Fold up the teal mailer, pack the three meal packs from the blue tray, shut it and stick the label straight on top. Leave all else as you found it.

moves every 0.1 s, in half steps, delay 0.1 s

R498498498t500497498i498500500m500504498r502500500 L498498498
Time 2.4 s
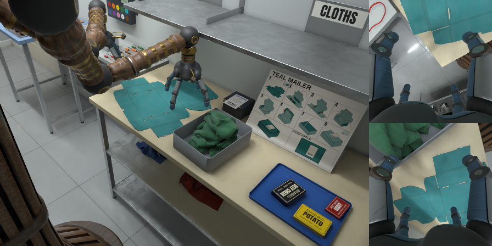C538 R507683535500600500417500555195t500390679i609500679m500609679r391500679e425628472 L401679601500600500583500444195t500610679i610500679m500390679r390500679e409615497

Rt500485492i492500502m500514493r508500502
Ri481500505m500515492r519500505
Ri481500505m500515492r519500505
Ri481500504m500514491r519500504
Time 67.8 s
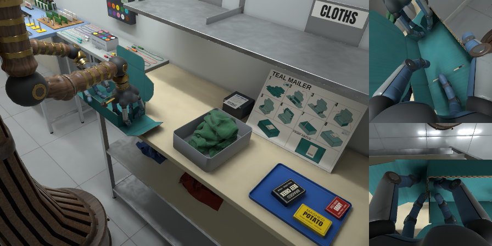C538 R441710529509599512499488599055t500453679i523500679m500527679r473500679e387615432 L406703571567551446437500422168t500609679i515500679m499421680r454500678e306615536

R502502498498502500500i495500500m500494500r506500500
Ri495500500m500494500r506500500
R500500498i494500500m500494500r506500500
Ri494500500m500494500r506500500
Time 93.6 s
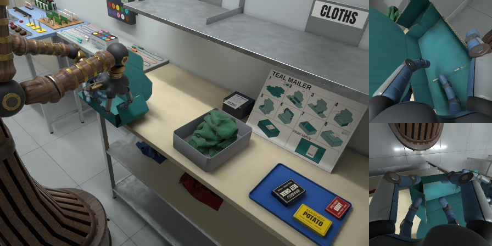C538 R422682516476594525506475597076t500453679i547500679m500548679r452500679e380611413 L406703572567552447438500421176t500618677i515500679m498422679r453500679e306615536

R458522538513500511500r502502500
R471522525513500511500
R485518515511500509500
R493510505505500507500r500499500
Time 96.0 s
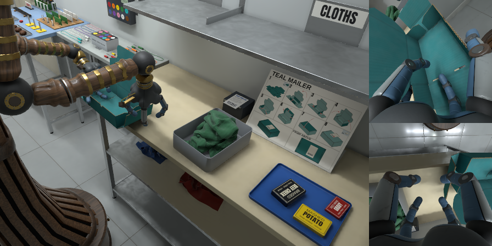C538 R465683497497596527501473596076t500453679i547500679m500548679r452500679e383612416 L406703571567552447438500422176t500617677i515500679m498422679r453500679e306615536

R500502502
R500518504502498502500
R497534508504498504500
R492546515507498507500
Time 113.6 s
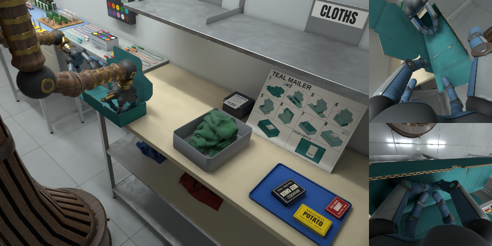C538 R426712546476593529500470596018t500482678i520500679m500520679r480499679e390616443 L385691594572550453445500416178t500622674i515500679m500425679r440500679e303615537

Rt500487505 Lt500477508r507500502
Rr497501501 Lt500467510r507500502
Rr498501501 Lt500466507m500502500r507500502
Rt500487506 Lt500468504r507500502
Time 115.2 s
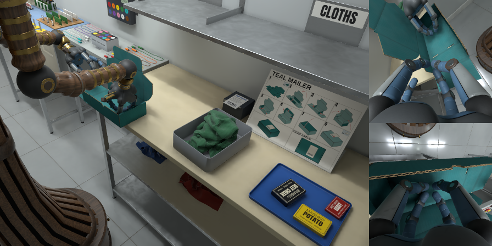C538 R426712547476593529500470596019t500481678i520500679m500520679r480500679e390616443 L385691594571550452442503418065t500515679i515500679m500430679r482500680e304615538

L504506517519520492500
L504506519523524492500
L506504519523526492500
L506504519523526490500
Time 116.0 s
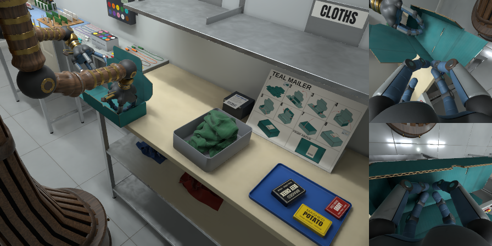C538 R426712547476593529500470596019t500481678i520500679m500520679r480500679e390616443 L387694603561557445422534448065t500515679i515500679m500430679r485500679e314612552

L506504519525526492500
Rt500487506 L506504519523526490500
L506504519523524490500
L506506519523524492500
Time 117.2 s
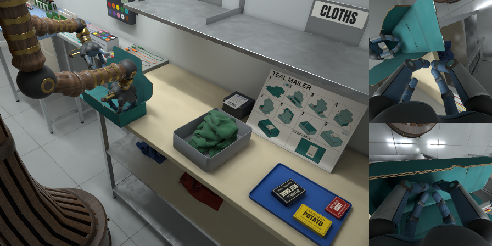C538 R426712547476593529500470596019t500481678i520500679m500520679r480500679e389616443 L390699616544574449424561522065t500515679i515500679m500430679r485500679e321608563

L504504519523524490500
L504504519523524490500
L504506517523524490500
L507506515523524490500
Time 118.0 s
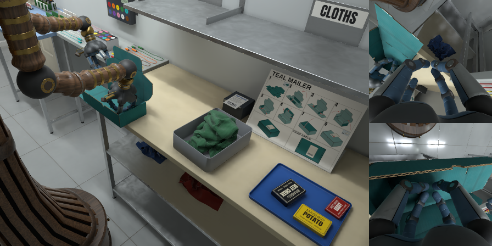C538 R426712547476593529500471596019t500481678i520500679m500520679r480500679e389616443 L395705621539583460449556565065t500515679i515500679m500430679r485500679e323608563

L531528451508504501500
L529524455504502500500
Rt500488506r501499500 L519518468502500500500
Rr501499499 L500508476504496500500
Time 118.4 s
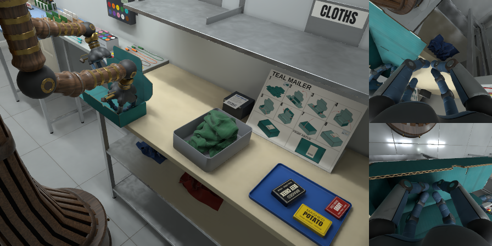C538 R426712547476593529500470595019t500481678i520500679m500520679r480500679e389616443 L400710613537585462450553569065t500515679i515500679m500430679r485500679e323609559

L482500478504488502500
L467494471506480505500
L459494464508476505500
Rr499500501 L462496456508474505500
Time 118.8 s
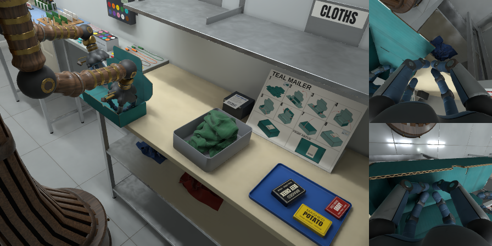C538 R426712547476593529500470596019t500481678i520500679m500520679r481500678e389616443 L396710608539587469441549565065t500515679i515500679m499430679r485500679e313614545

L467498451508472505500m502501500
L473500445505472507500m504502500
L480502442505474507500m505502501
L490502441507474507500m506502501
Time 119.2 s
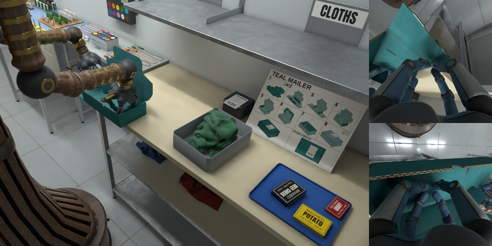C538 R426712547476593529500470595019t500481678i520500679m500520679r480500679e390616443 L389709598540590482427543553064t500515679i515500679m500431679r485500679e300616529

L500500440507472509500m504500500
L512498439505472509500m502498500
L522496444505472509500m498496499
L529494449505472509500m495494499
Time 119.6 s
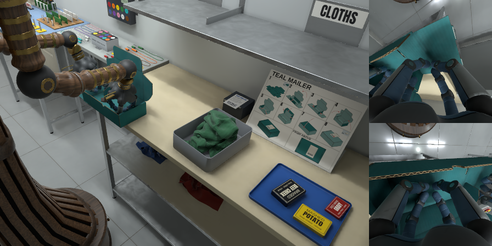C538 R426712547476593529500470595019t500481678i520500679m500520679r480500679e390616443 L390709584535593496413535535063t500515679i515500679m503432679r485500679e292615519

L537492453505472511500m493493498
L544492464503470510500m493494499
L547494474503470510500
L538496484503478508500m501500501
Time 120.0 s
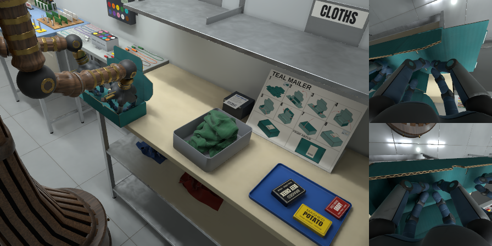C538 R426712547476593529500470595019t500481678i520500679m500520679r480500679e390616443 L399708577528596506405526516069t500515679i515500679m495426678r485500679e294615519

L527494491502484504500m507504502
L513496495500492502500m511508503
Lm512509502
L500500498500500500500m508508501
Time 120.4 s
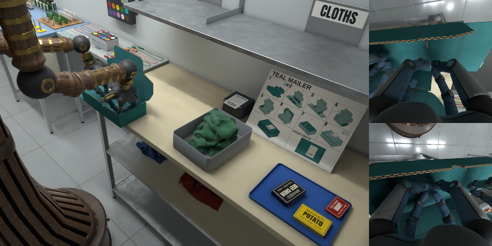C538 R426712547476593529500470596019t500481678i520500679m500520679r480500679e390616443 L402707576525596509403524509062t500515679i515500679m506433680r485500679e296615521

Lm500503499
Lm490496498
L498498502m488493497
L487492505498506502500m488493497
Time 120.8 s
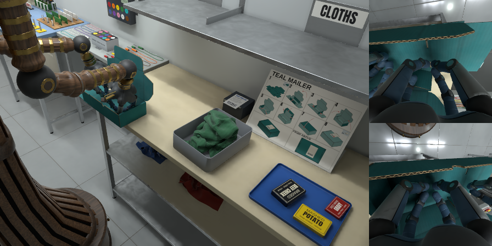C538 R426712547476593529500470595019t500481678i520500679m500520679r480500679e390616443 L402707576525596509403524509061t500515679i515500679m501434679r485500679e296615521

L473484507496512502500m488491497
L457468512496520504500m493490499
L444454515496528504500m500491501
L436446514498534504500m510498503
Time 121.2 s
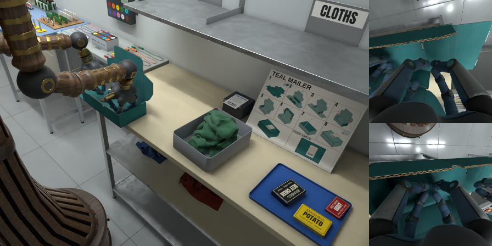C538 R426712547476593529500470595019t500481678i520500679m500520679r480500679e390616443 L396702578524597504405523520070t500515679i515500679m491425677r485500679e293615518

Rt500487506 L433448509502536502500m510503503
L418468498506534499500m506507501
L403488488509530495500m501506500
L397502484509526493500
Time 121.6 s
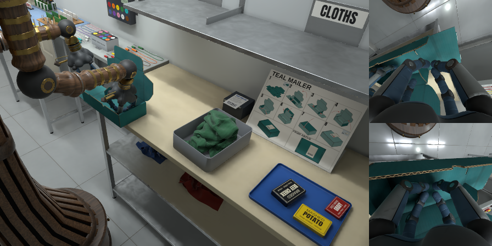C538 R426712547476593529500470596019t500481678i520500679m500520679r480500679e390616443 L379693579525597500413522544068t500515679i515500679m501427679r485500679e282612509

L401510482509522491500
L422528478507516491500
L446548475505508490500
L474560479503502492500
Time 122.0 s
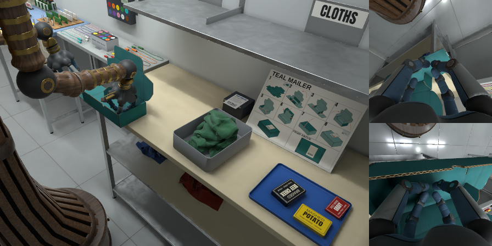C538 R426712547476593529500470595019t500481678i520500679m500520679r480500679e390616443 L360699574533595501423526558065t500515679i515500679m500430679r485500679e269607499

L495562487
L508548501500502502500
L517532514498504504500
L525514529495506506500
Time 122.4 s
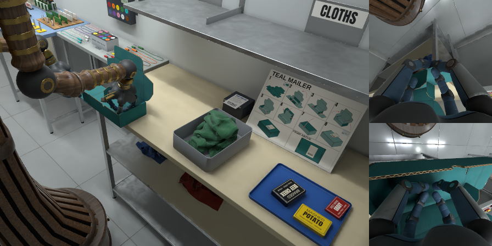C538 R426712547476593529500470595019t500481678i520500679m500520679r480500679e390616443 L360710574533594500424527559065t500515679i515500679m500430679r485500679e271608502

L532502539493508509500
L542496540493510509500
L549496533493512511500m499501500
L554498521493512511500m497502500
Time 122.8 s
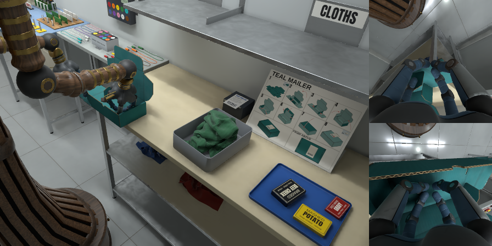C538 R426712547476593529500470595019t500481678i520500679m500520679r480500679e390616443 L367710581528596494426525563065t500515679i515500679m502430679r485500679e282613514

L559498512491510511500m495502500
L558498500493510511500m494501500
L557496490495510512500m495498500
L552496477497512510500m498496499
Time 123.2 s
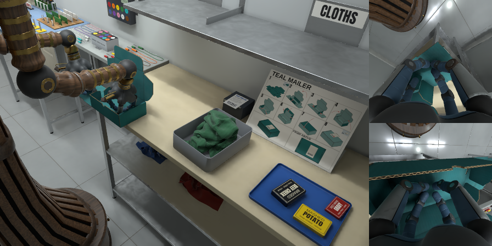C538 R426712547476593529500470596019t500481678i520500679m500520679r480500679e390616443 L381710582518597486431522568062t500515679i515500679m496433679r485500679e294615524

Rt500488505 L546498466499514506500m503494499
L537500455500514502500m507493499
L527500450500516500500m510494500
L515502451500514500500m510497500
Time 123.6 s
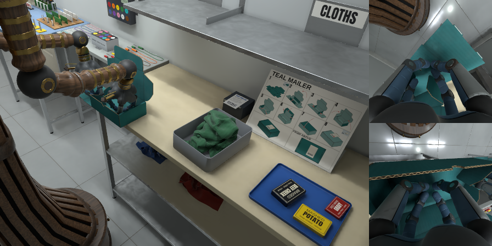C538 R426712547476593529500470596019t500481678i520500679m500520679r480500679e390616443 L389710573513598484438521576068t500515679i515500679m502427678r485500679e298616526

L504500460500510500500m506501501
L497490486m499506502
L493476511502500500500m491509502
L487460529502496500500m488510501
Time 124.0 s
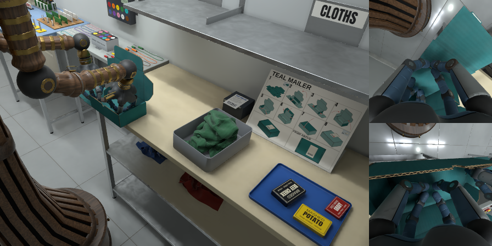C538 R426712547476593529500470595019t500481678i520500679m500520679r480500679e390616443 L390709569512598484441520578066t500515679i515500679m505429680r485500679e296616525

Rr500500499 L480448536500492500500m488508499
L467444533500488500500m494501498
L455444528498486500500m503495499
Rt500487506 L460456520498488500500m507493500
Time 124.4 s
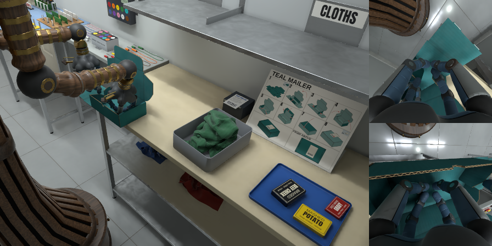C538 R426712547476593529500470596019t500482678i520500679m500520679r480500678e390616443 L383696577514598485435520573059t500515679i515500679m493436679r485500679e292615523

Rr500500501 L473470513498490500500m506495500
L485486507m503497500
hold
hold
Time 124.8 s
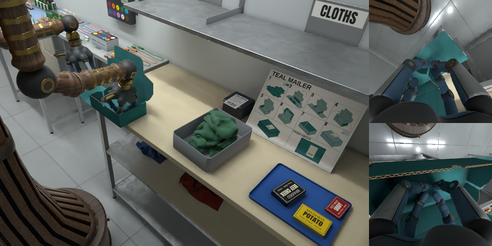C538 R426712547476593529500470595019t500482678i520500679m500520679r480500679e390616443 L379692579515598485432521570064t500515679i515500679m500431679r485500679e291615521

hold
L496498498498494500500t500509500i511500500m500516502r489500500
L492496499496486500500t500517500i516500500m500538500r484500500
L486494501494478499500t500520500i520500500m500530499r480500500
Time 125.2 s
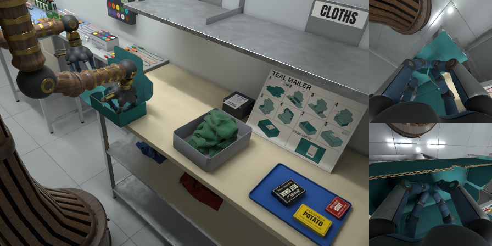C538 R426712547476593529500470595019t500481678i520500679m500520679r480500679e390616443 L378692579516598484428522566058t500523679i523500679m500446681r477500679e290615521

L480494500490470499500t500519500i520500500m500512498r480500500
L478494500488466499500t500517500i519500500m500493499r481500500
L478494500488464501500
L478494500488464501500
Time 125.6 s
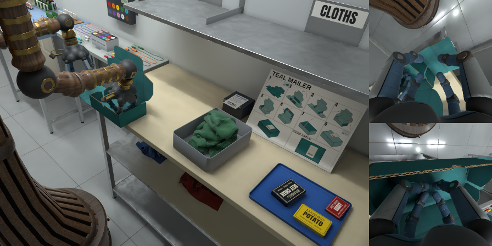C538 R426712547476593529500470595019t500481678i520500679m500520679r480500679e390616443 L374690579520596481414527544072t500546679i545500679m500454679r455500679e288614518

L478494500488464499500
Rt500487507 L478494500488464499500
L476494500490466499500
L478492500490466499500
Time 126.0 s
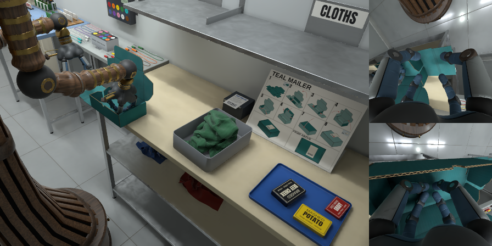C538 R426712547476593529500470596019t500482679i520500679m500520679r480500679e390616443 L370689579526594479406530517075t500547679i547500679m500452679r452500679e286614514

L478492500488464499500
L480494500488464499500e500496476
L478496500488466499500
Rt500486505 L478500500488466499500
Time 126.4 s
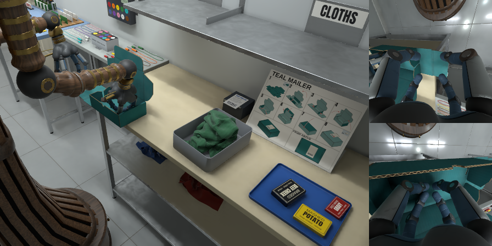C538 R426712547476593529500470596018t500482679i520500679m500520679r480500679e390616443 L365688580533592478406531488075t500547679i547500679m500452679r452500679e285613509

L478512504488468497500
L479540510490474495500
L481568514493480491500
L485578513493486489500
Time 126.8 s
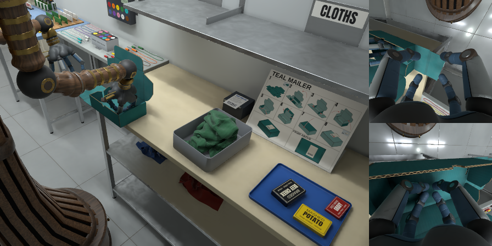C538 R426712547476593529500470595019t500481678i520500679m500520679r480500679e390616443 L361694581539589479411532469076t500547679i547500679m500452679r452500679e285612507

L489576511493492487500
L498568504495496487500
L503558494495498487500
L512544485497500490500
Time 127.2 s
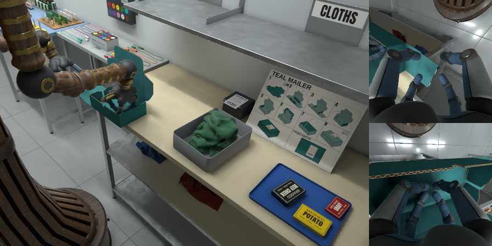C538 R426712547476593529500470596019t500481678i520500679m500520679r480500679e390616443 L360711583550583476416539461076t500547679i547500679m500452679r452500679e288613511

L518530478499500494500
L527514471
L529496469
L523470474502504502500
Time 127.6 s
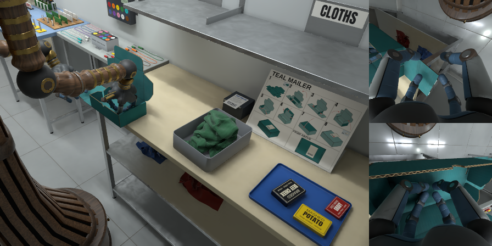C538 R426712547476593529500470596019t500481678i520500679m500520679r480500679e390616443 L365715578553581475418541461076t500547679i547500679m500452679r452500679e288613510

L514448483504510504500
L511434487503512506500
L512432485505514509500
L518432480507516511500
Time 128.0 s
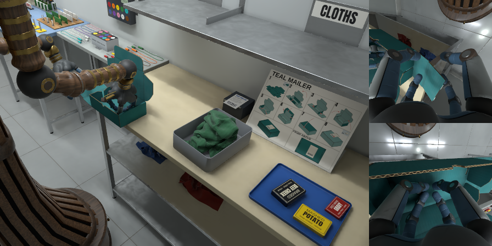C538 R426712547476593529500470596019t500481678i520500679m500520679r480500679e390616443 L368704574547584474414539468076t500547679i547500679m500452679r452501679e285612507

L523434472507518513500r501499500
L529440467507520513500
L534448461509520511500r502499500
L541456456509518511500
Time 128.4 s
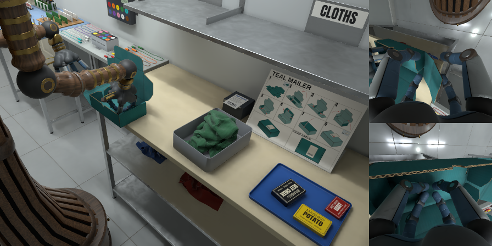C538 R426712547476593529500470596019t500481678i520500679m500520679r480500679e390616443 L374689567534590474406531485076t500547679i547500679m500452679r451501679e283612507

L545462452507516511500r503498500
L547470450505512509500r503498499
L549478451505506507500
L551488449
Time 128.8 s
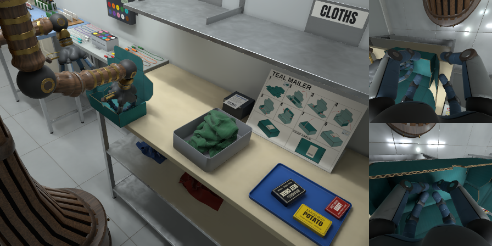C538 R426712547476593529500470596019t500481678i520500679m500520679r480500679e390616443 L383683558526594476403525494076t500547679i547500679m500452679r452500679e284613510

L551496449498502498500
L549508451493502491500
L545520456489500487500
L531522469487500487500
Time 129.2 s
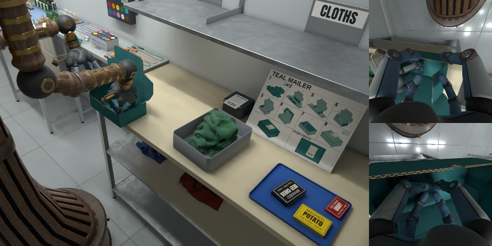C538 R426712547476593529500470596019t500481678i520500679m500520679r480500679e390616443 L395684546529592473404528493076t500547679i547500679m500452679r451501679e286613511

L518520482489500489500
L507512491493500491500r503499500
Lr502499500
Lr501499500
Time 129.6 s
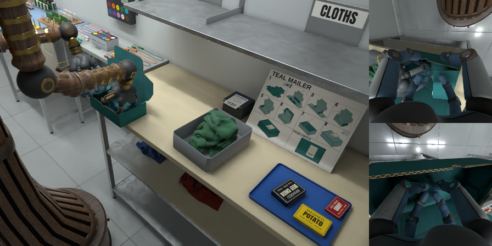C538 R426712547476593529500470596019t500481678i520500679m500520679r480500679e390616443 L397687544534589468406533492076t500547679i547500679m500452679r454500678e286613511

Rt500487506
L498498500
L489490509502500502500r499500501
L478482520504500504500
